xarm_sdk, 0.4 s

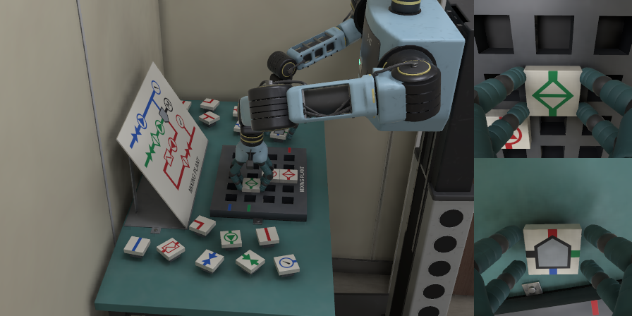R 292 -340 814, 0 0 -100, -96 27 0, 53, tips 19 -35 131, 19 35 131, -19 34 131, -19 -34 131. L 378 -62 821, 0 0 -100, 100 -7 0, 43, tips 19 29 130, 19 -30 131, -19 -29 131, -19 29 131. Base. Camera 384 1282 1808, 2 -83 -56, -100 -2 -1
right.set_servo_cartesian([291.9, -340.3, 814.3, 180.0, 0.1, -105.9])
right.set_gripper_position(404)
right.move_thumb(18.6, -34.7, 131.3)
right.move_index(18.6, 34.6, 131.0)
right.move_middle(-18.6, 34.5, 130.9)
right.move_ring(-18.6, -34.5, 130.9)
left.set_servo_cartesian([378.4, -61.8, 821.0, -180.0, 0.2, 86.1])
left.set_gripper_position(324)
left.move_thumb(18.6, 29.2, 130.3)
left.move_index(18.6, -29.6, 130.8)
left.move_middle(-18.6, -29.5, 130.9)
left.move_ring(-18.6, 29.4, 130.8)
base.move(0.0, 0.0, 0.0)

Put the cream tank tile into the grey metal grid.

right.set_servo_cartesian([291.9, -340.6, 815.6, 180.0, 0.1, -105.9])
right.set_gripper_position(329)
right.move_thumb(18.6, -29.7, 131.3)
right.move_index(18.6, 29.6, 131.0)
right.move_middle(-18.6, 29.5, 130.9)
right.move_ring(-18.6, -29.5, 130.9)
left.set_servo_cartesian([378.9, -61.3, 822.3, -179.9, 0.2, 85.8])
left.set_gripper_position(222)
left.move_thumb(18.6, 28.2, 130.3)
left.move_index(18.6, -30.6, 130.8)
left.move_middle(-18.6, -30.4, 130.9)
left.move_ring(-18.6, 28.4, 130.8)
base.move(-0.1, -0.1, 0.0)
